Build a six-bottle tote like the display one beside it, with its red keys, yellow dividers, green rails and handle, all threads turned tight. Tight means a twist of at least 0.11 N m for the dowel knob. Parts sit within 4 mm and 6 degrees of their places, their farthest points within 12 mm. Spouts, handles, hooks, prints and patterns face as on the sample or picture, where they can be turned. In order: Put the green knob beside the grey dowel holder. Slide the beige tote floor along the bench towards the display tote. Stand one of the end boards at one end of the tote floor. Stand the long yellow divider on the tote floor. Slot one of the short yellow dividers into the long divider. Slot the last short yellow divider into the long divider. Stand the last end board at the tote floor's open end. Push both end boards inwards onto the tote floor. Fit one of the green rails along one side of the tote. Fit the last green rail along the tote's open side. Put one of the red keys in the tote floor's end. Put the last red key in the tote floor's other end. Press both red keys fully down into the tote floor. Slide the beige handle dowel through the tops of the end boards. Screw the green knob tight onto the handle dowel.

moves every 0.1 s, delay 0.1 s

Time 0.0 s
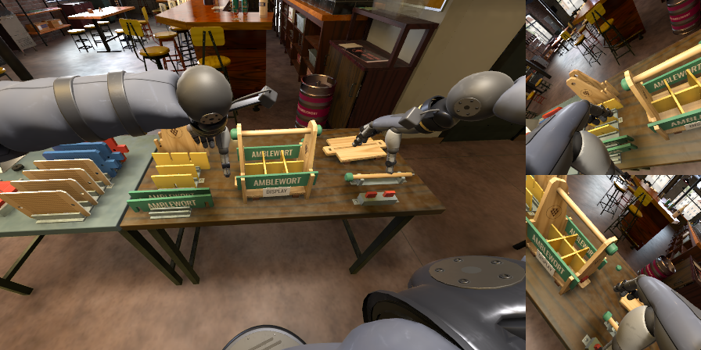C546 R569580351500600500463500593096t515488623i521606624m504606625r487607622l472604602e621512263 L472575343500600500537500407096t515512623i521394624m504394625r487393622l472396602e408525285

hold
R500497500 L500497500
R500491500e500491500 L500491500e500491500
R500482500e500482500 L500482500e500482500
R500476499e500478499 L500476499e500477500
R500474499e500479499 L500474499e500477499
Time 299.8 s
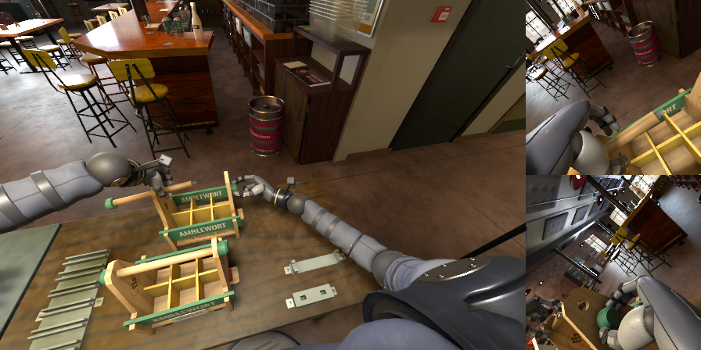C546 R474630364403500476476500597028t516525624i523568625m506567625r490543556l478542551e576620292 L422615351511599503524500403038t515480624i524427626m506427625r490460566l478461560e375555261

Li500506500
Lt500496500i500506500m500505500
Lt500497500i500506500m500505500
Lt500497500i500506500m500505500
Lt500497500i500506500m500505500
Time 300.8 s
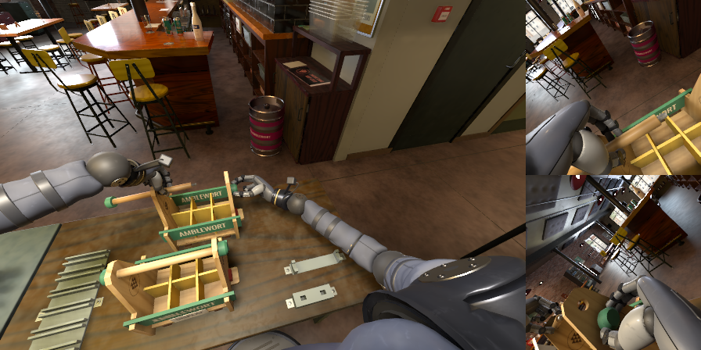C546 R474630364403500476476500597028t514525624i523568625m506567625r490543556l478542551e576620291 L422615351511599503524500403016t515470624i524439625m506439626r490460566l478461560e375555260

Lt501485495i498511497m500509496r500500497l501500497
Lt502479493i498512496m499511495
Lr500500497l501500497
Lr500500497l501500497
Rt502511498m501495498
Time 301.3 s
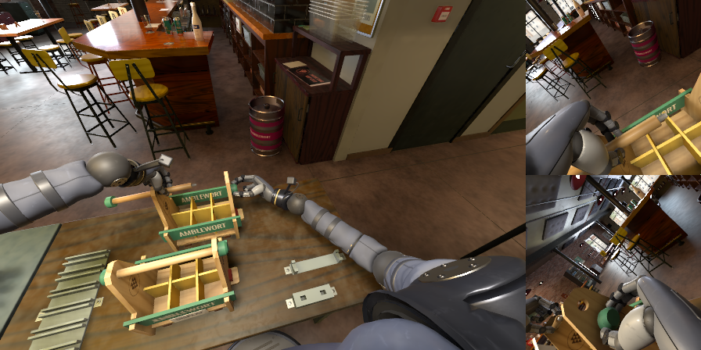C546 R474630364403500476476500597028t514525624i523568625m506567625r490543556l478542551e576620291 L422615351511599503524500403013t515468624i524441625m506440625r490460563l479461557e375555260

Lr500500497l500500498
Lr500500497l500500498
hold
Lr500499497l500499498
hold
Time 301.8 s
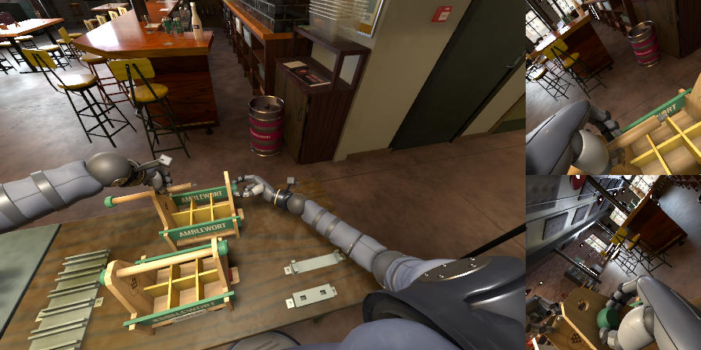C546 R474630364403500476476500597028t515525624i523568625m507567625r490543556l478542551e576620291 L422615351511599503524500403013t515468624i524441625m506440625r490460558l479460553e375555260

hold
L500499499r500499499l500499499
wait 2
L504500501499500503500i497511496m500510496r499499499l500499499
L507501502499500505500
L509501502499500506500
L510502502499500506500
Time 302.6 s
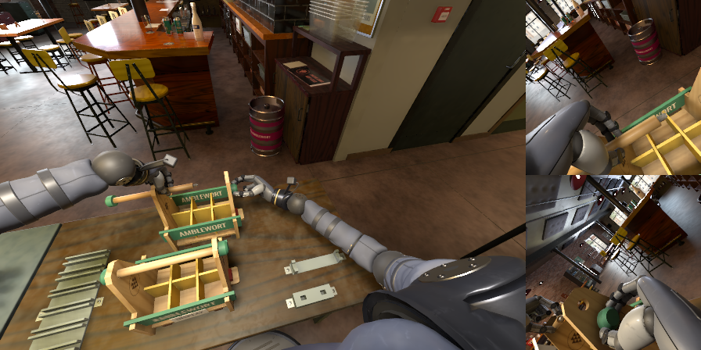C546 R474629364403500476476500597028t515525624i523568625m507567625r490543556l478542551e576620292 L423616351507600502524500403012t515468624i523441625m506440625r490458556l478458551e377555263

L516501504499500504500e512496516
L521501505499500502500e513496516
L526500506
L528499507500500501500
L526501506
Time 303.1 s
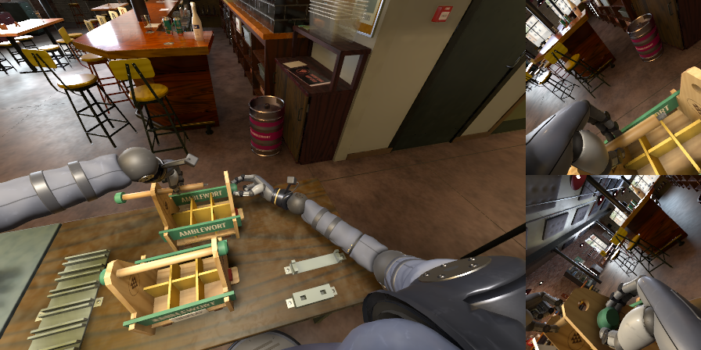C546 R474629364403500476476500597028t515525624i523568625m507567625r490543556l478542551e576620292 L432616354501600500524500403012t515468624i523441625m506441625r490458556l478458551e383553271

L522500505
L513500503
L504499501
hold
hold
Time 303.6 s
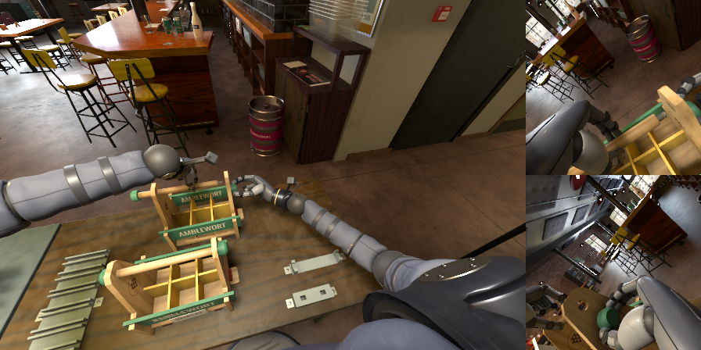C546 R474629364403500476476500597028t515525624i523568625m507567625r490543556l478542551e576620291 L441616356500600500524500403012t515468624i523441625m506441625r490458556l478458551e388554276

hold
L506499502
L512499505
L515499505e511499509
L515500503e511497509
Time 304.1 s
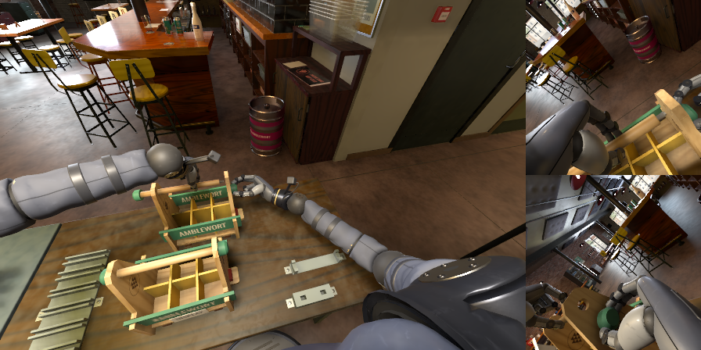C546 R474629364403500476476500597028t515525624i523568625m507567625r490543556l478542551e576620292 L443616357500600500524500403012t515468624i523441625m506441625r490458556l478458551e390555278

L512500502
L508500502
L504499501
hold
hold
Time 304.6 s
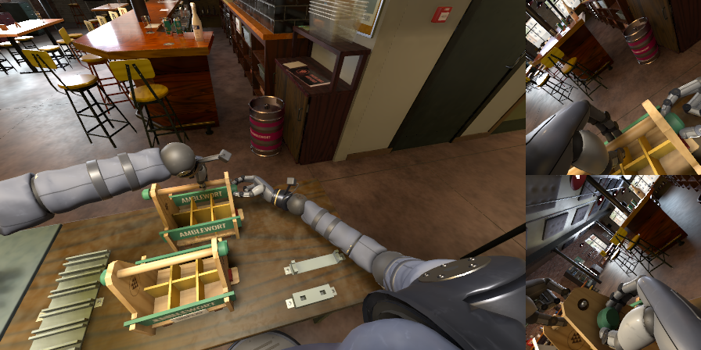C546 R474630364403500476476500597028t515525624i523568625m507567625r490543556l478542551e576621291 L449617358500600500524500403012t515469624i523441625m506441625r490458556l478458551e394555281

L503500500
L506500501
L507499502
L507499502
hold
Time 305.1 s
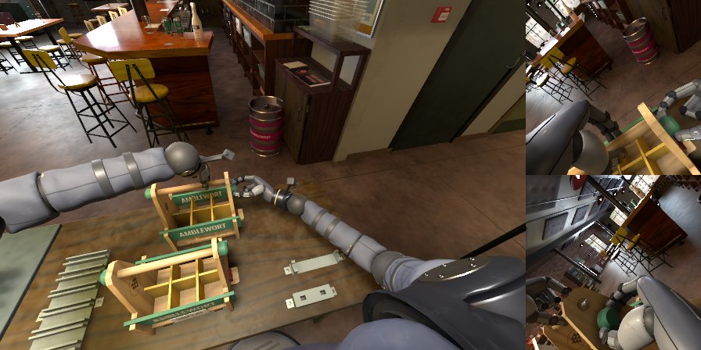C546 R474630364403500476476500597028t515525624i523568625m507567625r490543556l478542551e576621291 L451617359500600500524500403012t515469624i523441625m506441625r490458556l478458551e396555282

L501500500t501480493i499511496m499509496r500499500
hold
hold
R508500502
R516499504
R518494504
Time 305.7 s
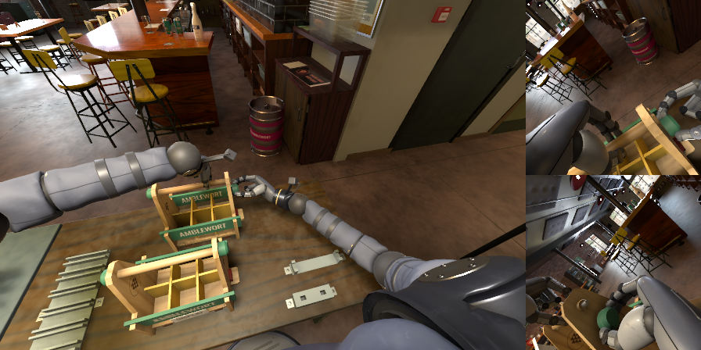C546 R476630365403500476476500597028t515525624i523568625m507567625r490543556l478542551e577620291 L452617359500600500524500403012t515469624i524441625m506441625r490457556l478458551e397555282

R515488503
R508483501e516492506
R502480500
R500480500
R500482501
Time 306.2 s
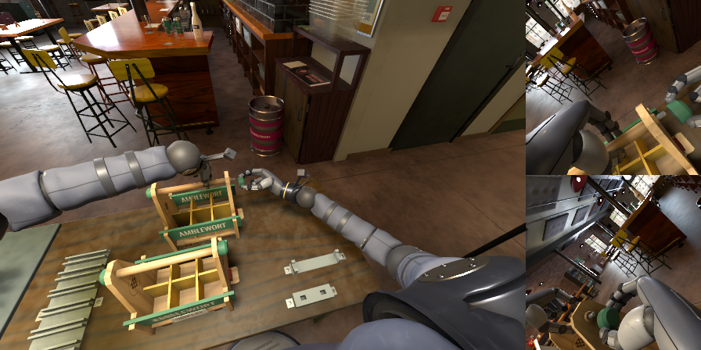C546 R481621366403500476476500597028t515525624i523568625m507567625r490543556l478542551e584616293 L452616359500600500524500403012t515469624i524441625m506441625r490457556l478458551e396555282

R500489500
hold
Rt500512497i500495498m499495499
hold
hold
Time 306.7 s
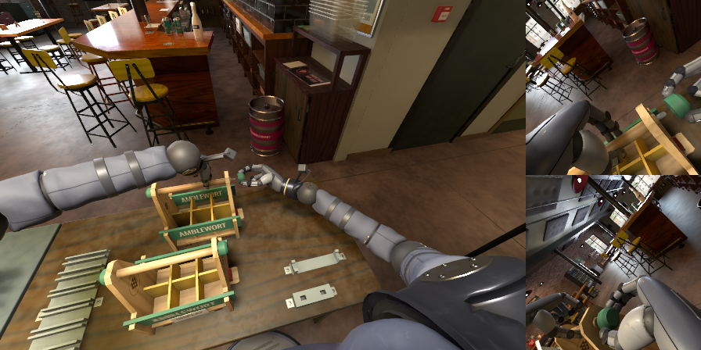C546 R481618366403500476476500597028t515525624i524568625m506567625r490543556l478542551e586614295 L452616359500600500524500403012t515469624i524441625m506441625r490457556l478458551e396555282

R498500499
R496499499504500501500
R496498499521500505500
R498499500539500509500e445535476 Lt500480493
R500501500548500512500i499494499m500494498
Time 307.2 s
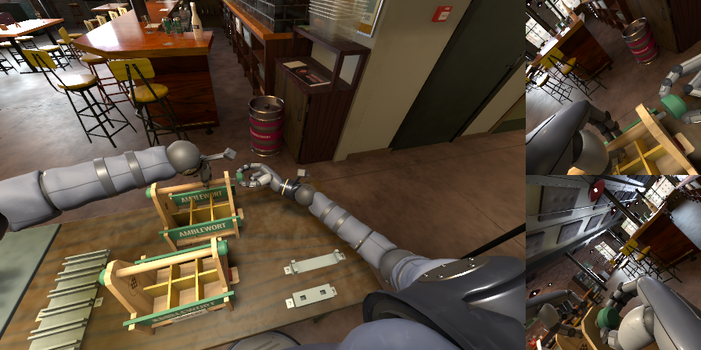C546 R480618366403500476476479595028t515525624i524568625m506568626r490543556l478542551e580619291 L452616359500600500524500403012t515469624i524441625m506441625r490457556l478458551e396555282

R500500500550500513500t501513497i499493499m500493498
R499501499550500513500t501515496i499492498m500492497e452498523
R500500500550500512500t502516496
R501499501549500512500
R500498500546500511500
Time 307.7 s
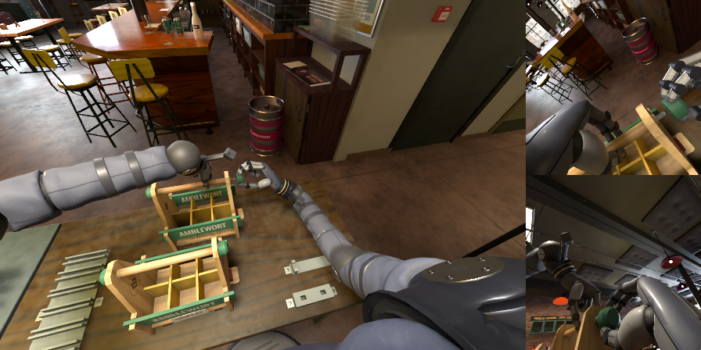C546 R480618366403500476490409540027t515525624i524567625m506567625r490543556l478542551e552623296 L452616359500600500524500403012t515469624i524441625m506441625r490457556l478458551e396555282

R500498499531500507500
R500499500513499503500
R501500500503499500500
hold
R501500500
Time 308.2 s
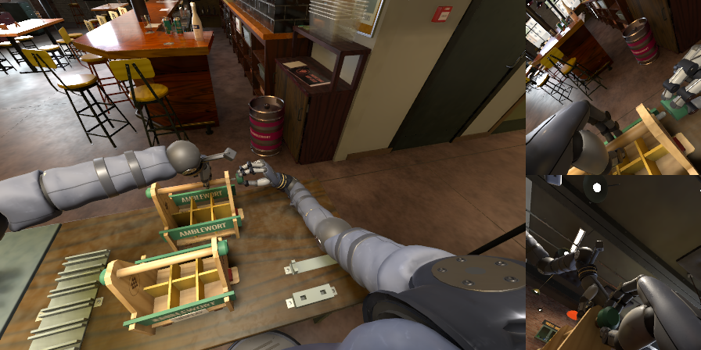C546 R480617366403499476500400504027t515525624i524567625m506567625r490543556l478542551e543613311 L452616359500600500524500403012t515469624i524441625m506441625r490457556l478458551e396555283

R499500500
R497499499
R495499499
R494500499
R494500499
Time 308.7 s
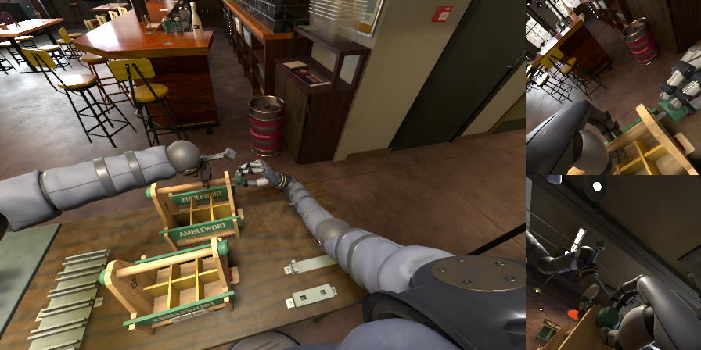C546 R479617365403500476499400504027t515525624i524567625m506567625r490543556l478542551e543613310 L452616359500600500524500403012t515469624i524441625m506441625r490457556l478458551e396555283

R495500498
R495500498
R495500499
R496499499
hold
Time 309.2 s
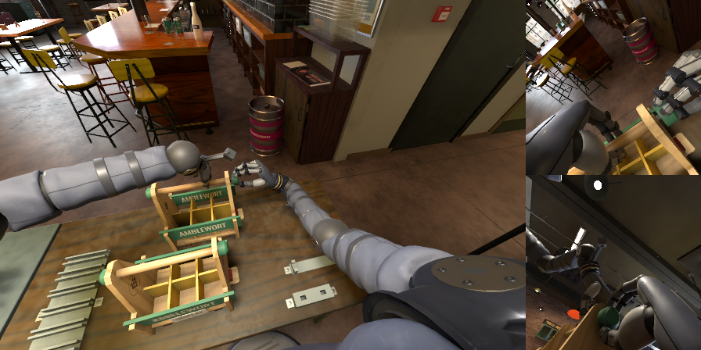C546 R476617365403500476499400504027t515525624i524567625m506567625r490543556l478542551e541614310 L452616359500600500524500403012t515469624i524441625m506441625r490457556l478458551e396555282

hold
R499500500481500495500e513518478
R499500500461500490500
R500500498451500488500
R500500499448501488500e538522456
